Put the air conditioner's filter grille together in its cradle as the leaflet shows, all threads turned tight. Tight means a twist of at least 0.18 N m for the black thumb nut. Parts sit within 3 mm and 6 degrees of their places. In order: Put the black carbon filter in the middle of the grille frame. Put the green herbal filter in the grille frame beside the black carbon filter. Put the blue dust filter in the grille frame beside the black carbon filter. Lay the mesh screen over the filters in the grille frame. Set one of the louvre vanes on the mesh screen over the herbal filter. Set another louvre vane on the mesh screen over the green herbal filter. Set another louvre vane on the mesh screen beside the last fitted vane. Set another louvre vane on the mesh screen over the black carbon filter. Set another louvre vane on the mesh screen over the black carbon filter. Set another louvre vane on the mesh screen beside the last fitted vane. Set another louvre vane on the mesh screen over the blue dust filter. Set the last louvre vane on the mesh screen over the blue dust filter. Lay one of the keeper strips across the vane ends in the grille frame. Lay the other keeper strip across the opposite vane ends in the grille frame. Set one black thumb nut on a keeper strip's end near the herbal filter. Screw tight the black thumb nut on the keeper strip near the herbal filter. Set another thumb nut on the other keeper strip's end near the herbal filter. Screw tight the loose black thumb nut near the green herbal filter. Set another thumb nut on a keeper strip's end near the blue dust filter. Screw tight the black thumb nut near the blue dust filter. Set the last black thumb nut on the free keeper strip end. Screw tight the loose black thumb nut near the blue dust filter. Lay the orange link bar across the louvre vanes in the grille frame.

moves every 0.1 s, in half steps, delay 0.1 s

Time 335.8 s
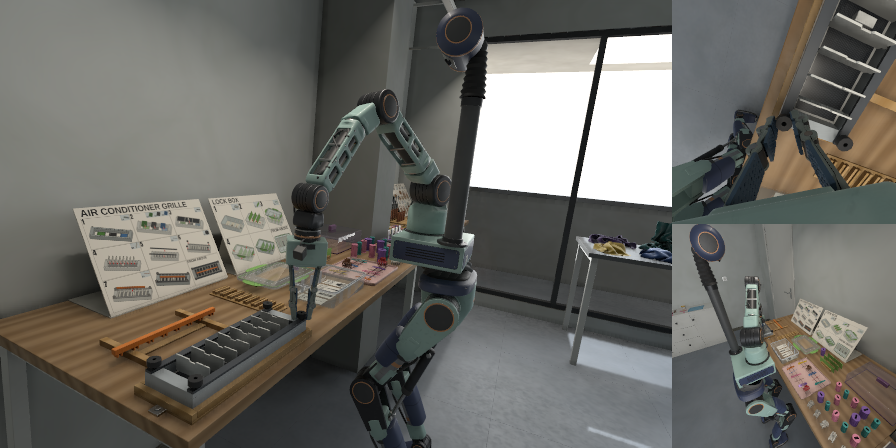C510 R487592468500600500400500495024e526462518

R501502497500564500512
R501502497500536500500
hold
hold
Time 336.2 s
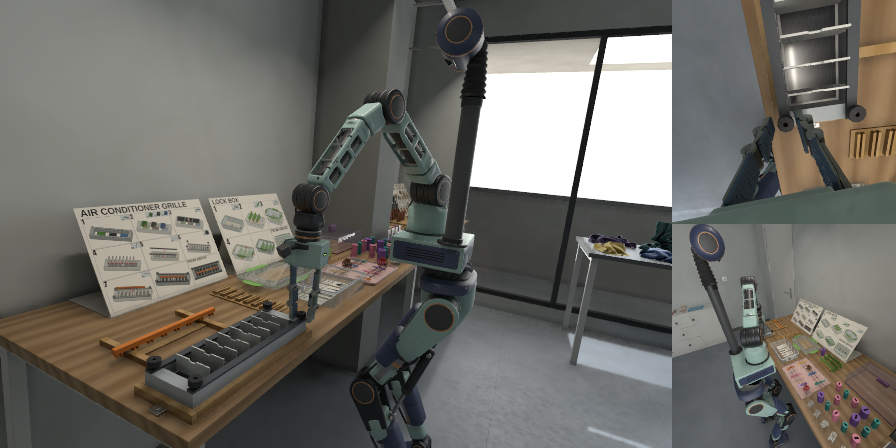C510 R487593467500600500406500535036e530462514

hold
hold
R500500500500476500500e489502509
R500500500500446500500
R499500503500418500500
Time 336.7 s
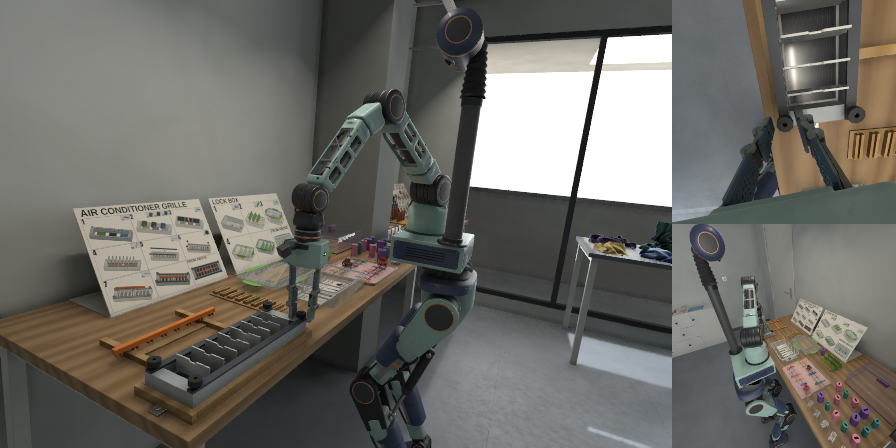C510 R487593467500600500404500529036e529462515

R500500500501396502500
R500500500501386502500
R500500500500384500500e465510532
R500500500500384500500
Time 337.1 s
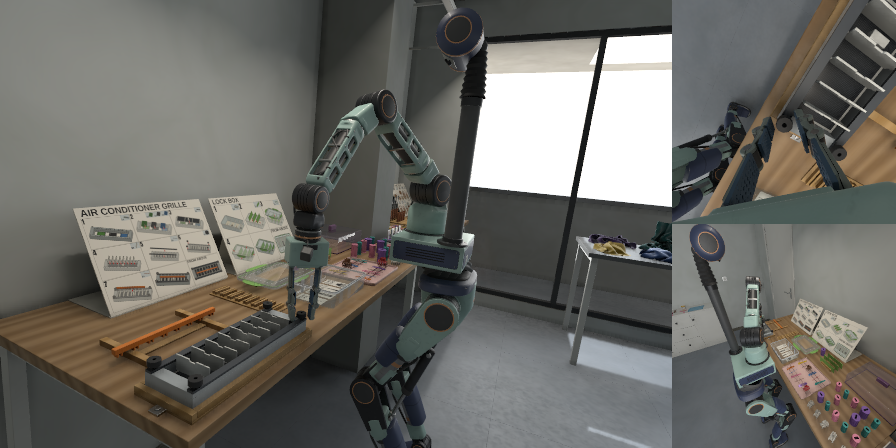C510 R487593467499600500410500457036e524462519

R500500500500382500500
R502500499500384500500
R500500500500386500500e469516530
R498500501501384502500
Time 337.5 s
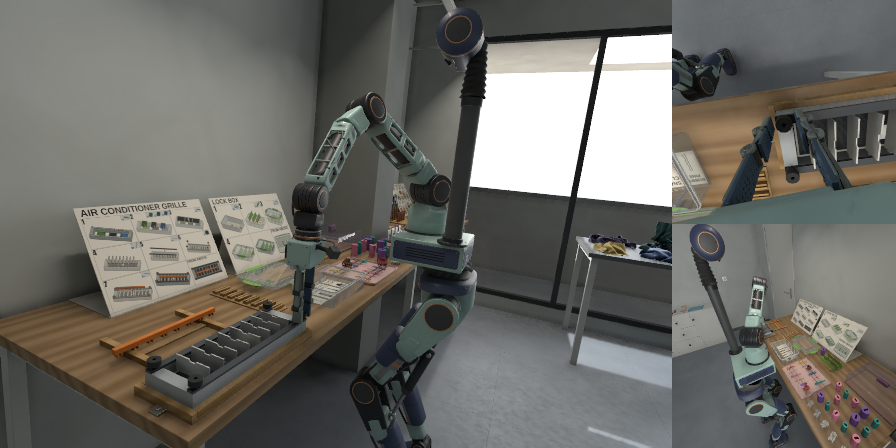C510 R487593467500600500476500403036e518465526

R498500501501384502500
R502500499500386500500
R500500500502384499500e469526530
R500500500500384500500
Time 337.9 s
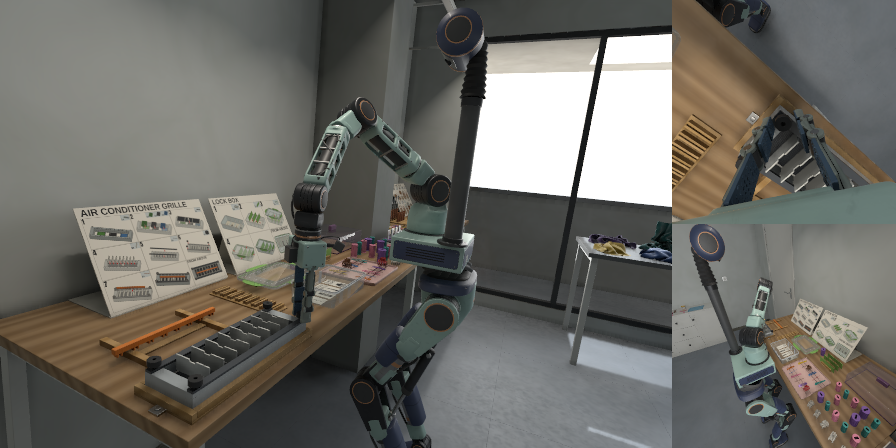C510 R487593467500600500559500419036e512468532

R500500500500386500500
R501500502500384500500
R500500500501382502500
R500502500501382502500e475528523
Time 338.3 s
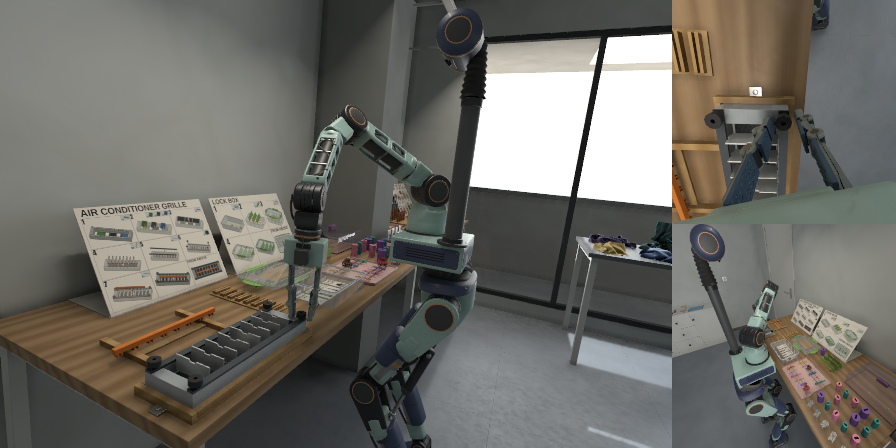C510 R487592467500600500600500494036e506474538

R500500500500384500500
R498502501500384500500
R500500500501384502500
R502500499501382502500e484530518
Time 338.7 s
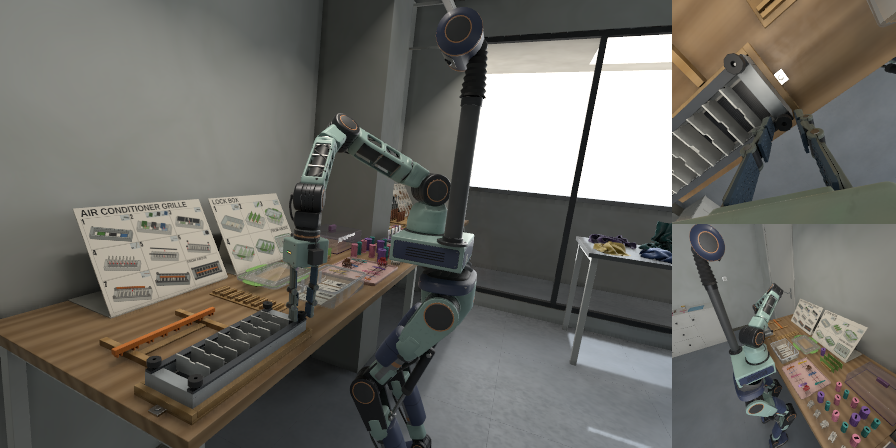C510 R487593467500600500568500573036e502480543

R500500500500384500500
R498502501500386500500
R498500501500388500500
R500500500500408500500e489522511
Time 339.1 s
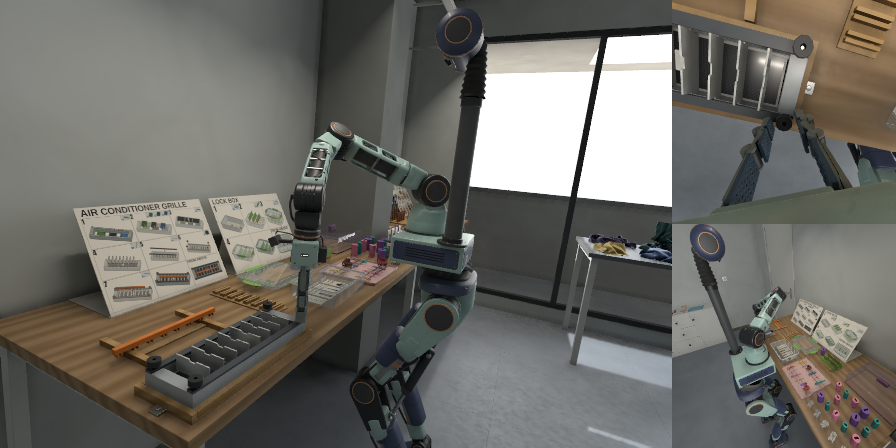C510 R487593467500600500487500599036e498486546

R500500500501434502464
R500500500501466502500
R502500499500488500500
hold
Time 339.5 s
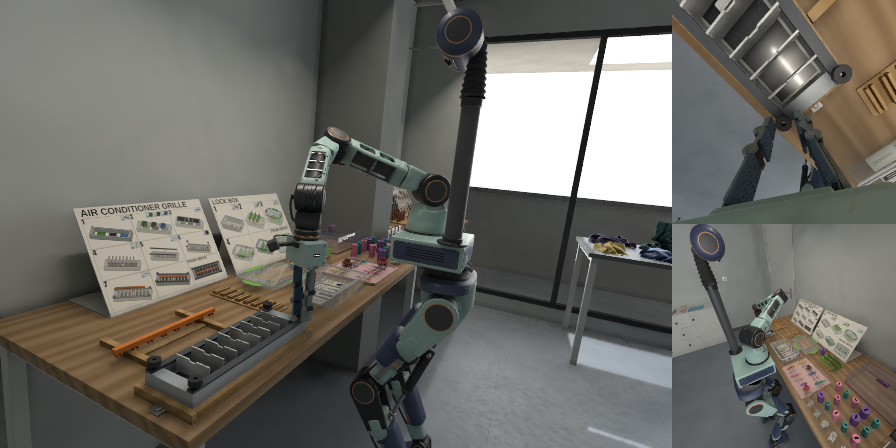C510 R487592467500600500440500580027e497489548

hold
hold
hold
hold
R500500500500526500500
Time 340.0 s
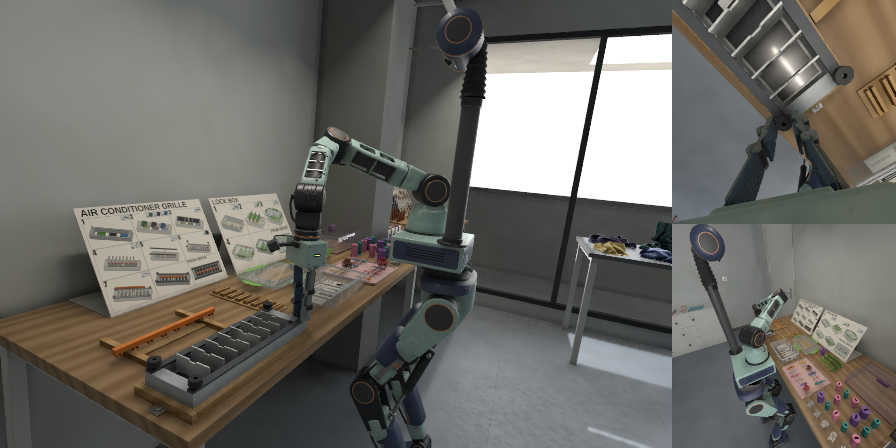C510 R487593467500600500439500579024e497489548

R500500500500554500500
R500500500499582498500e506486493
R500500500499604498500
R500500500500614500500e512478486
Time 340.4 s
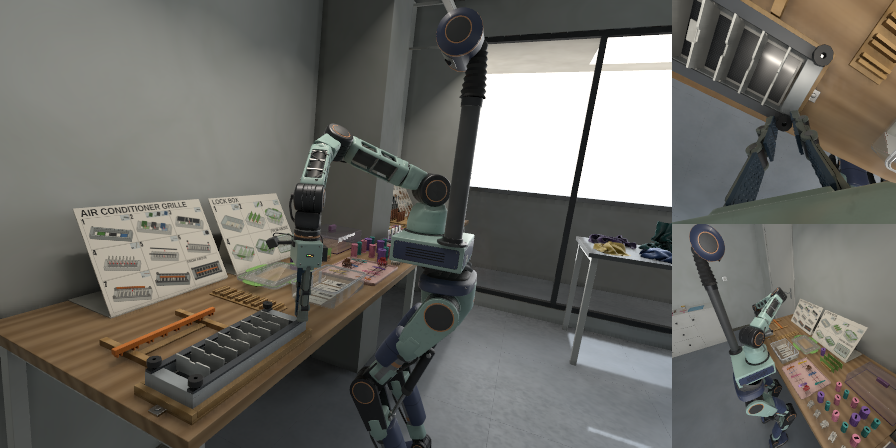C510 R487593467500600500482500598024e498486547

R502500499500616500500
R502500499500616500500
R502500499500614500500
R500502500500616500500e515476485
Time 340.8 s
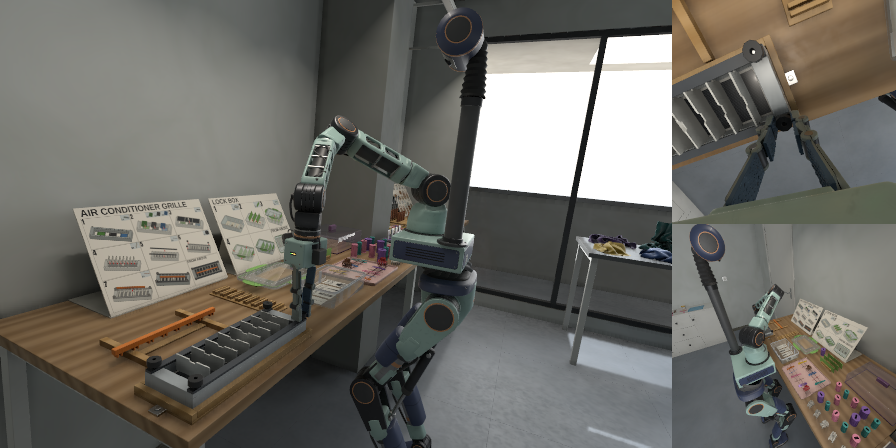C510 R487593467500600500564500577024e501481543

R502502499500616500500
R501502497497616499500
R501502497497618499500
R501502497500618500500
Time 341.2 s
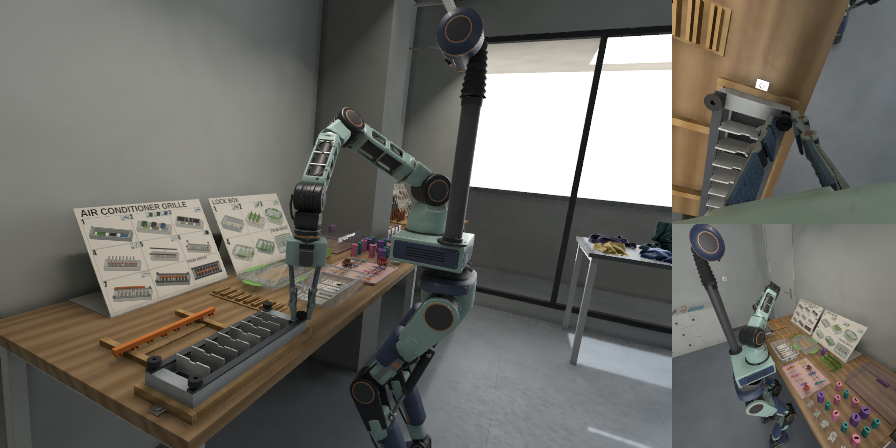C510 R487593468500600500600500500024e505475539

R501502497500618500500e522480476
R501502497500614500500
R501502497499616498500
R501502497499618498500
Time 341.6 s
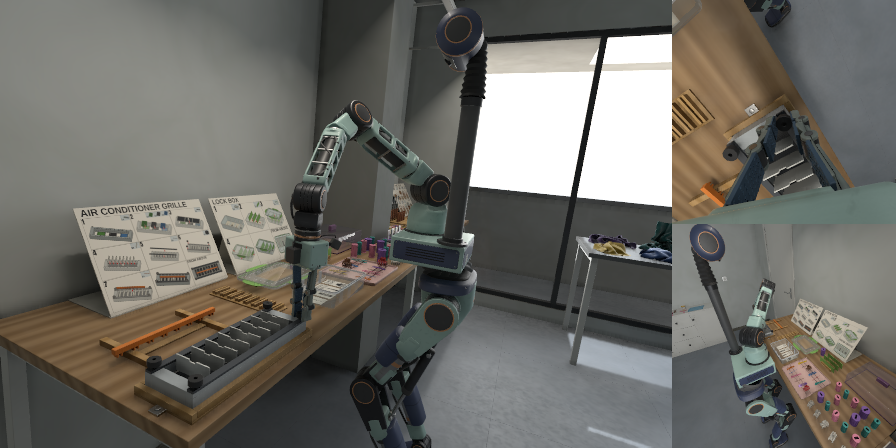C510 R487593468500600500564500423024e510470534

R501502497500618500500
R501502497500614500500
R501502497500616500500e525486477
R501502497500618500500
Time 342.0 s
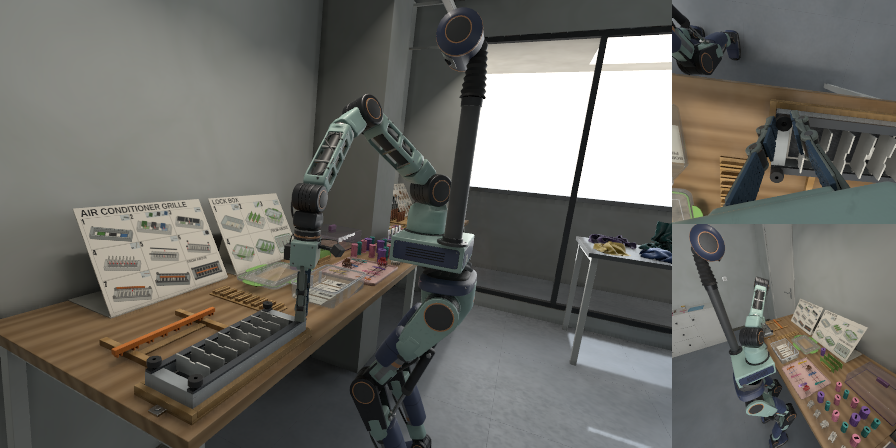C510 R487593467500600500481500402024e516466527

R502502499500616500500
R502502499500614500500
R502502499500616500500
R502502499500614500500
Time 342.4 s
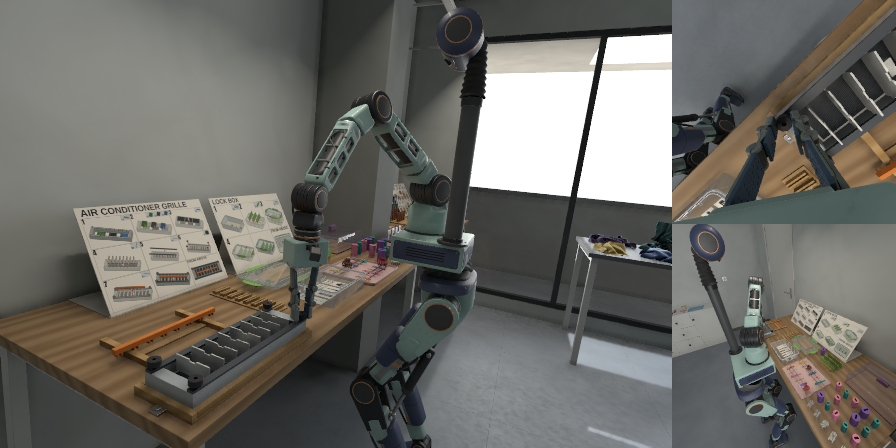C510 R487593467500600500412500453024e522463521

R502502499500612500500
R502502499500592500500
R502502499500564500512
R502502499500534500500
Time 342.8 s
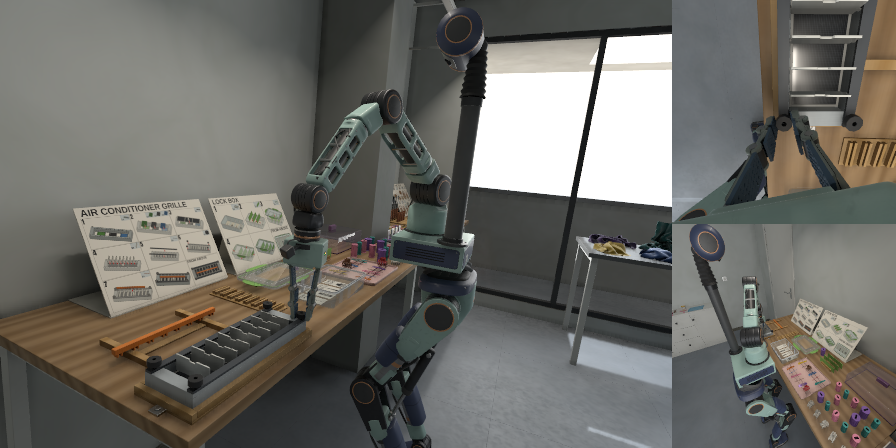C510 R487593467500600500403500526024e528462515

hold
R498500501500502500500
hold
hold
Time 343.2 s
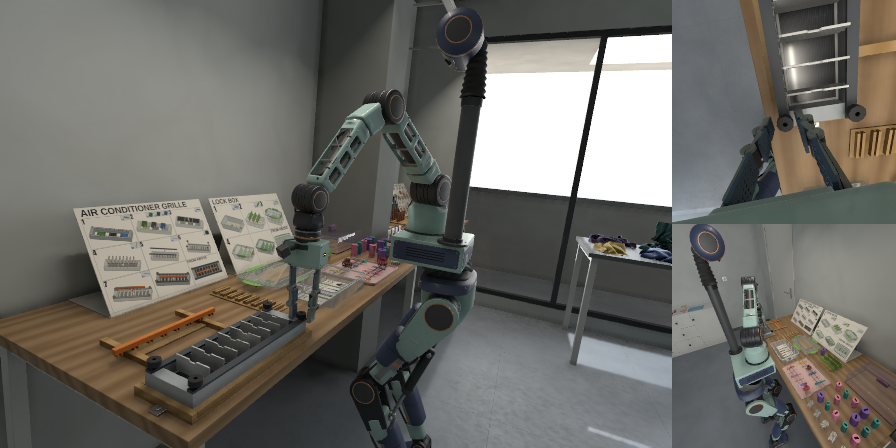C510 R487593467500600500406500535036e530462514

hold
R500500500500474500500
R500500500500446500500
R500500500500418500500
R500500500501396502500
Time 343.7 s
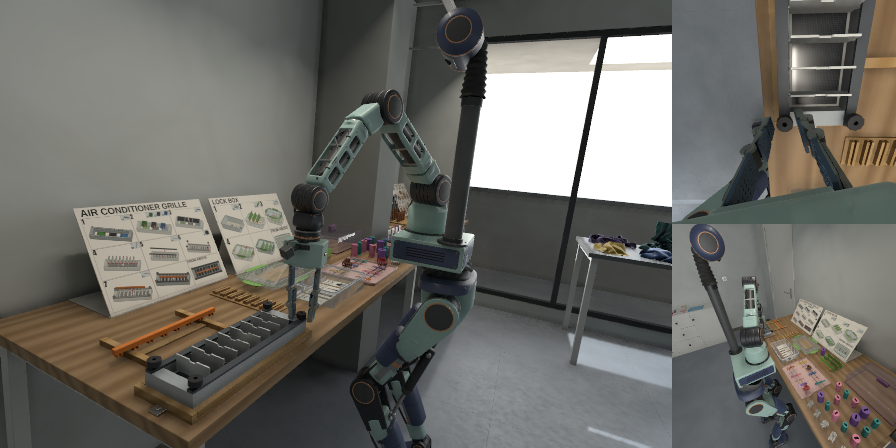C510 R487593467500600500401500516036e528462515

R500500500501386502500
R500500500500384500500
R501500502500382500500e464510534
R500500500500382500500
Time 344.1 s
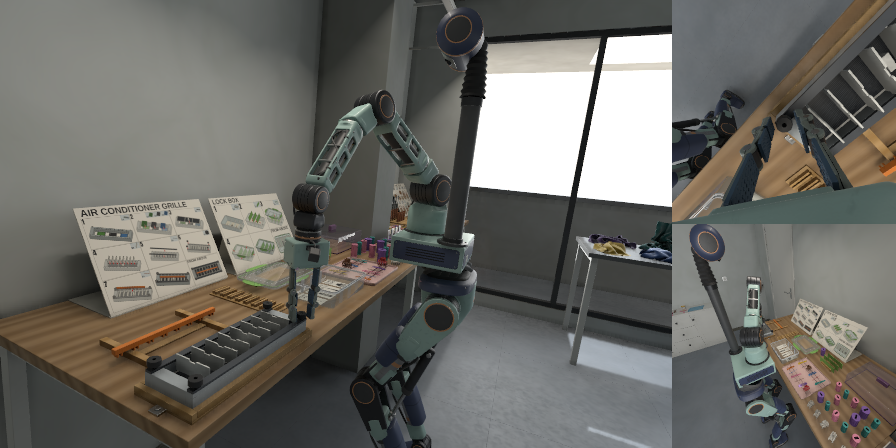C510 R487593467500600500421500439036e523463520

R500500500500386500500
R500500500500384500500
R500502500500384500500
R500500500500384500500
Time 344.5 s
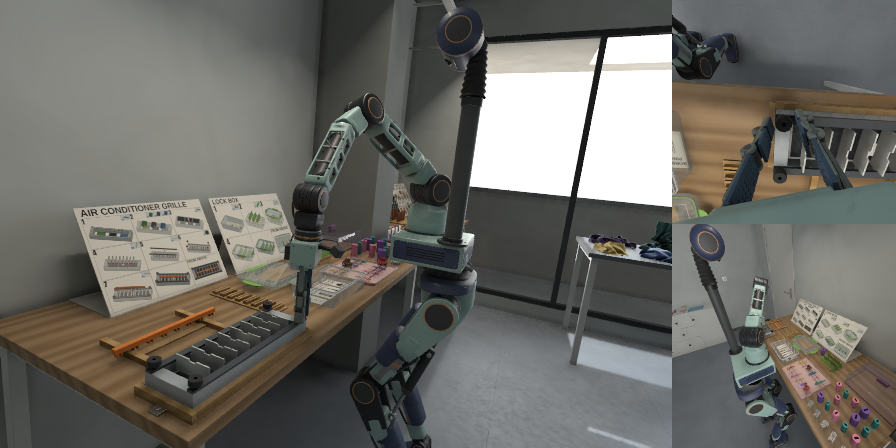C510 R487593467500600500497500400036e517465527

R498500501500384500500e469522530
R500500500500384500500
R498500501501384502500
R500500500501384502500
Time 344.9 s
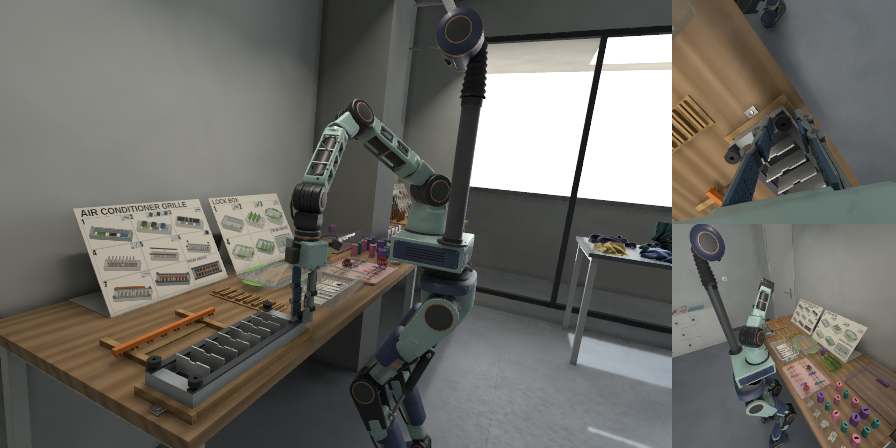C510 R487593467500600500575500434036e510470534

R500500500500384500500e472528527
R500500500502384499500
R500500500501386502500
R500500500500384500500e479528522
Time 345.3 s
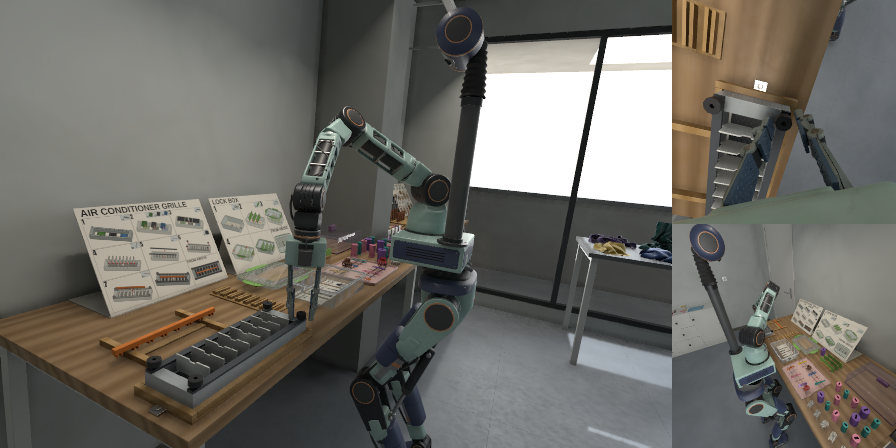C510 R487593467500600500599500517036e505475539

R501502502500384500500
R500502500500384500500
R502500499501386502500e484528518
R500500500501384502500
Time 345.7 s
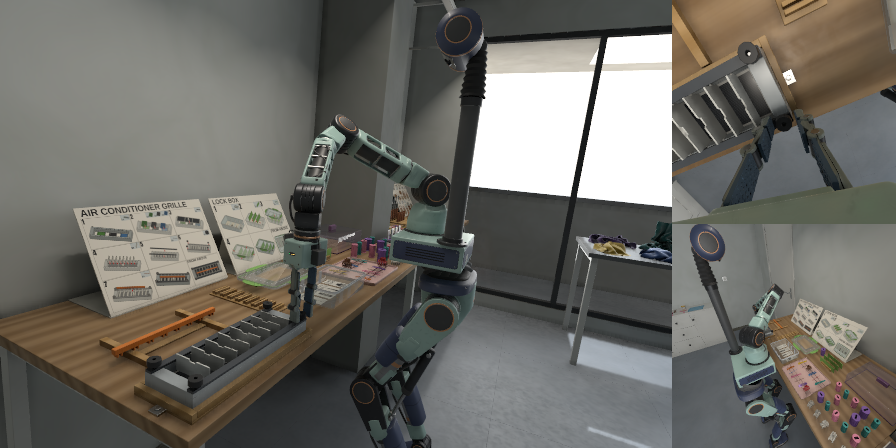C510 R487593467500600500550500586036e501481543

R498500501500384500500
R498500501500386500500
R500502500500408500500e488524512
R502500499500434500464
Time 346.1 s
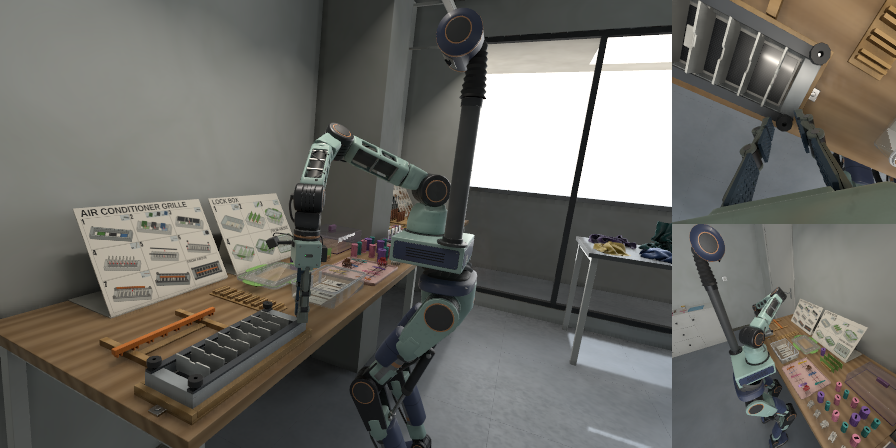C510 R487593467500600500466500594036e498486547

R500500500500464500500
hold
hold
hold
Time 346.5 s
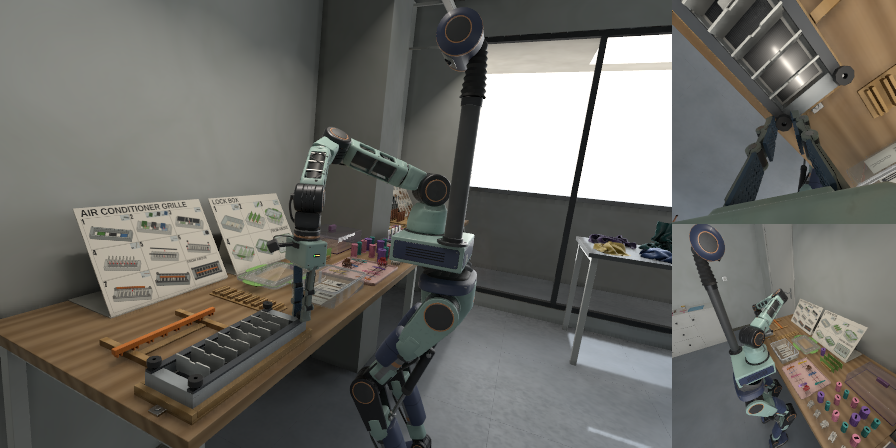C510 R487593467500600500439500579025e497489548

hold
R500500500500500500500
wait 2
R500500500500522500500
R500500500500546500500
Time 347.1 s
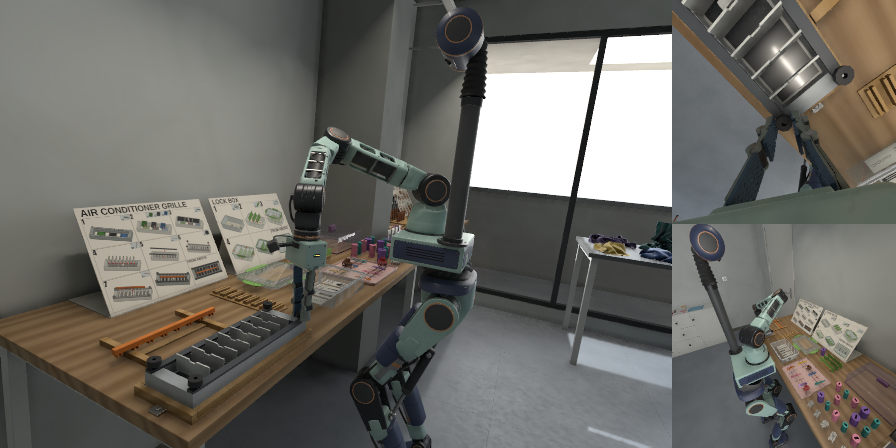C510 R487593467500600500439500579024e497489548

R500502500500572500500e506488493
R500502500500592500500
R500502500500602500500
R502502499500602500500
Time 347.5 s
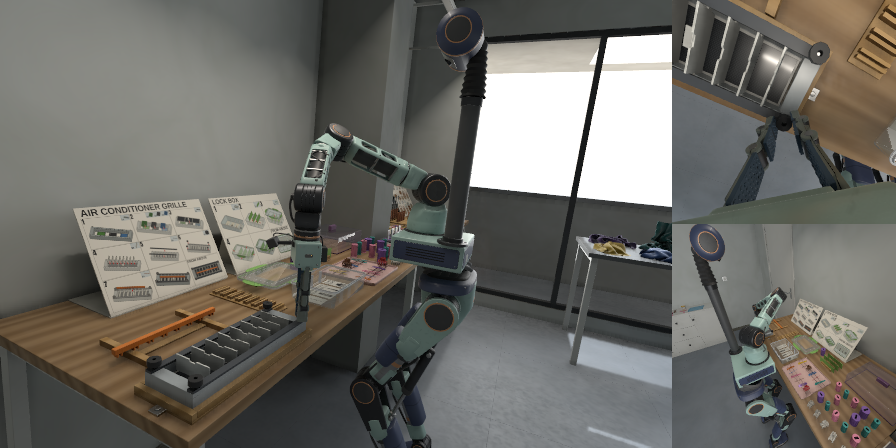C510 R487593467500600500486500599024e498485546

R502502499500604500500e512480488
R502502499499602498500
R502502499499604498500
R502502499500604500500
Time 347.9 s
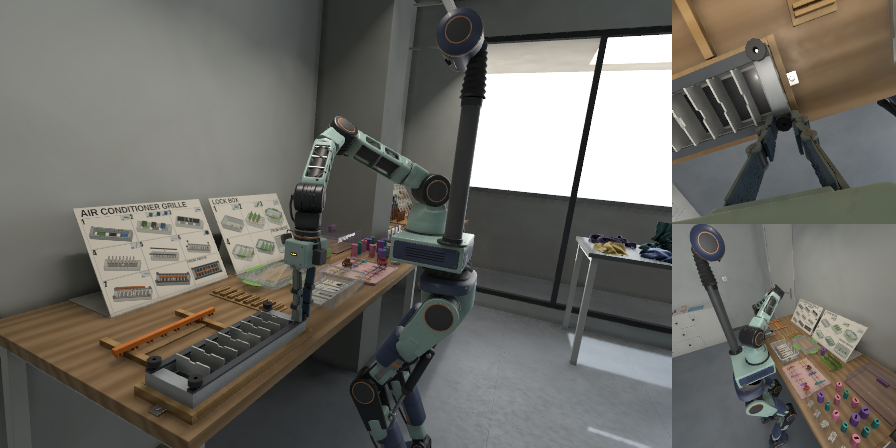C510 R487593467500600500559500580024e501480543

R501502497500602500500
R501502497500606500500e516480482
R501502497500604500500
R501502497499602498500
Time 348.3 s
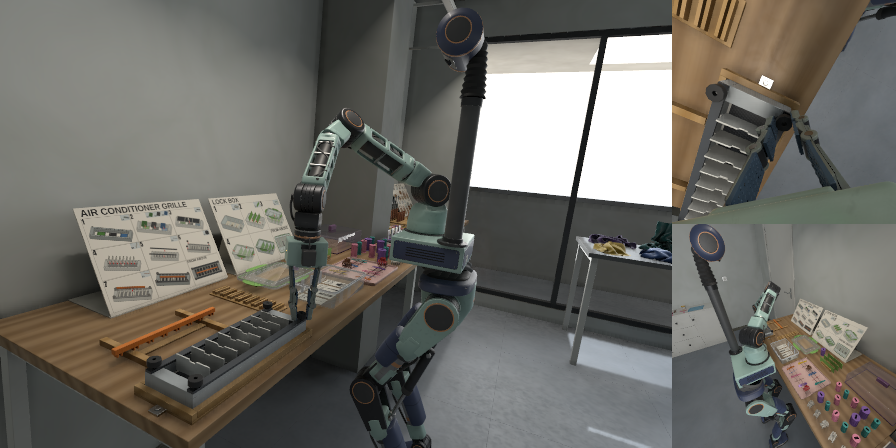C510 R487593468500600500599500515024e505475539

R501502497499596498500
R501502497500590500500
R501502497500574500500
R501502497500558500500
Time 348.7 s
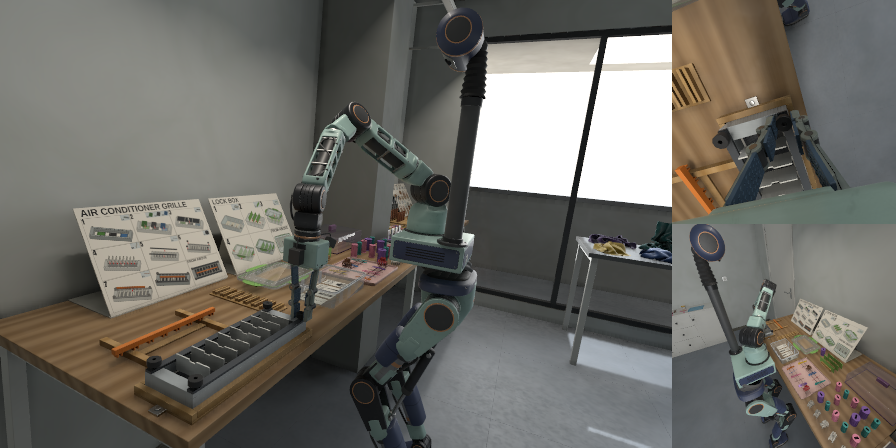C510 R487593468500600500583500445024e510471534

R499502498500534500500
hold
hold
R501502497500518500500
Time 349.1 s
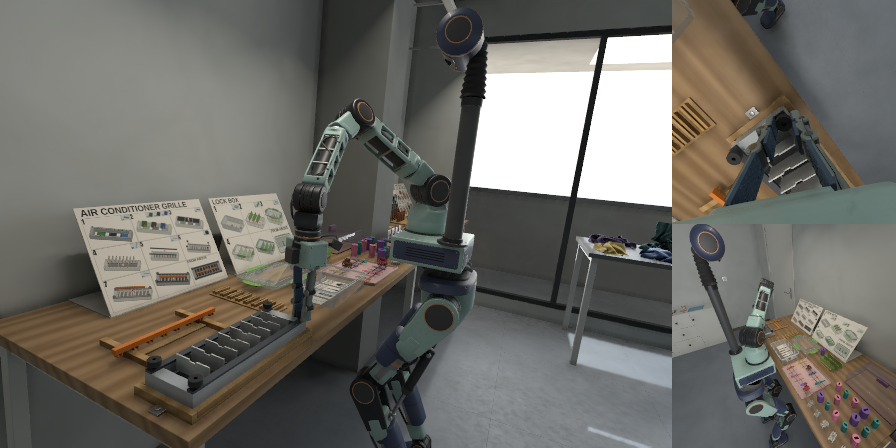C510 R487593468500600500566500424024e512469532

R501502497500532500500
R499502498498524501500e500500500
hold
hold
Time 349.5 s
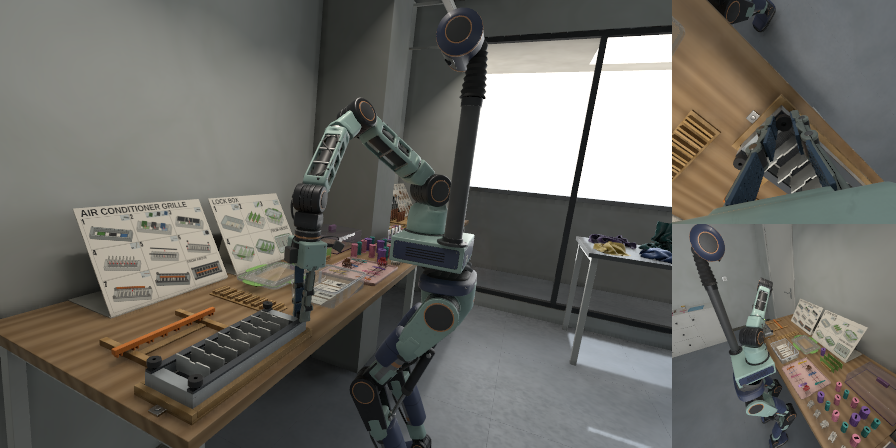C510 R487593468499600500554501416024e512468532

R501502497499518498500
R501502497499534498500
R501502497500526500500
hold
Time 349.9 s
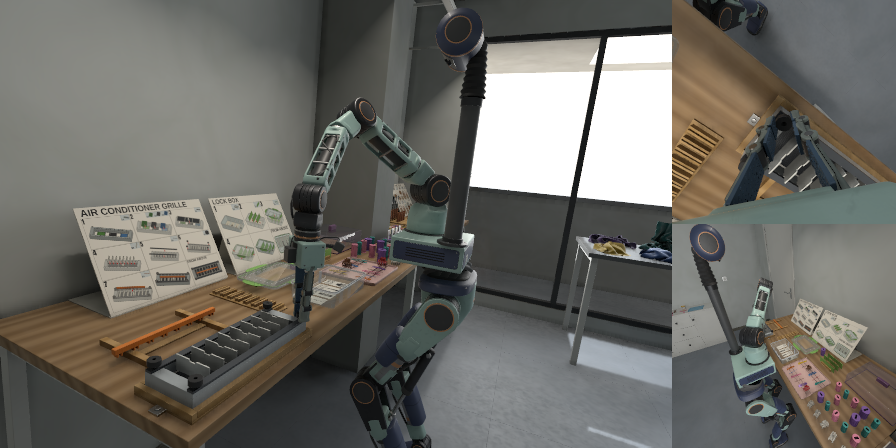C510 R487593467500600500542500409024e513468531

hold
R502500499499518498500
R502500499499532498500
R501500497500524500500
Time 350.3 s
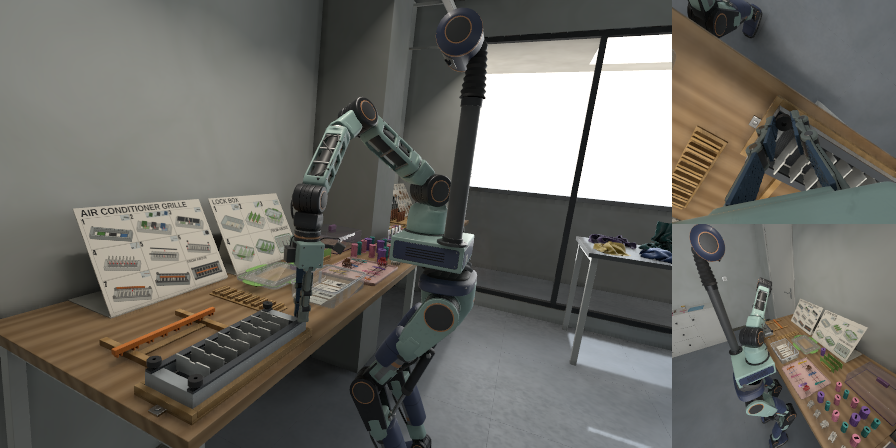C510 R487593468500600500534500406024e513468530

hold
hold
R502500499500542500500
R502500499500576500500
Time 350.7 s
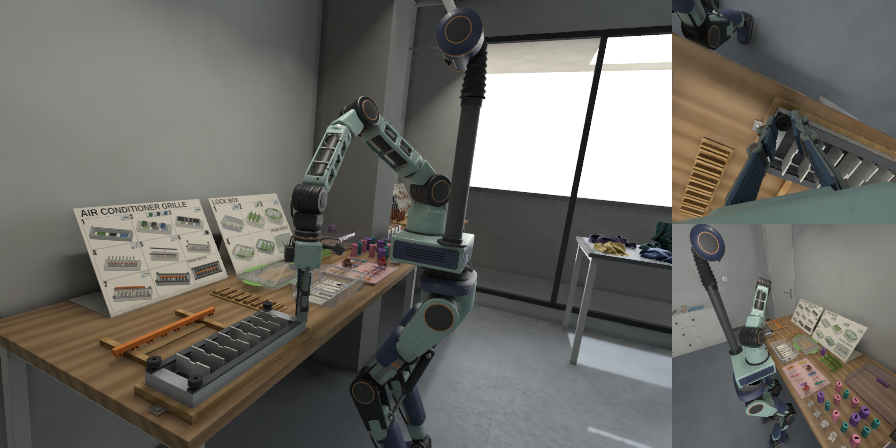C510 R487593467500600500523500403023e514467529

R501500497500556500500
R501500497500524500500
hold
hold
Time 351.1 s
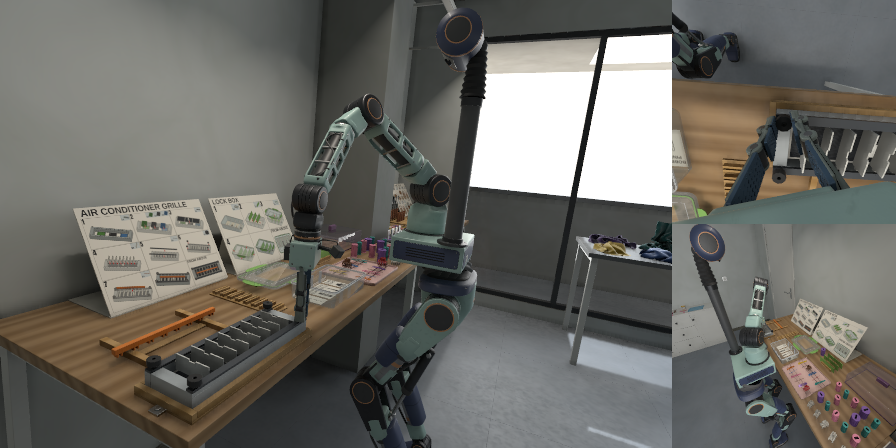C510 R487593467500600501487501401023e517466526

R500500500500500500500
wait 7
R500500500500500500513
hold
hold
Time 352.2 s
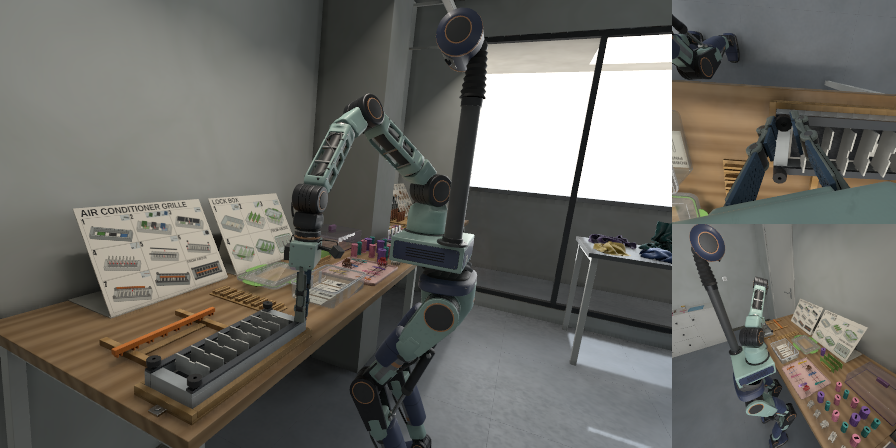C510 R487593467500600501486501401027e517465526

hold
hold
R500492500
R500478500498502501500
R500452500
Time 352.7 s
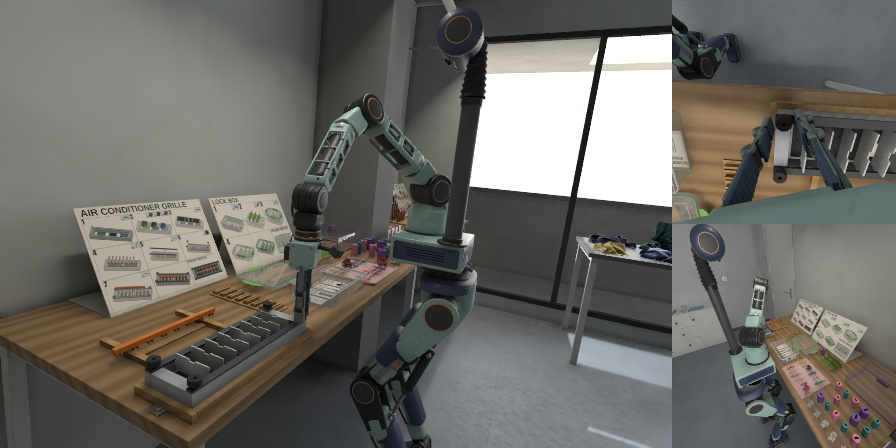C510 R487592467500600501486501401036e517465527

R500426500
R498410510
R489406531
R476428562
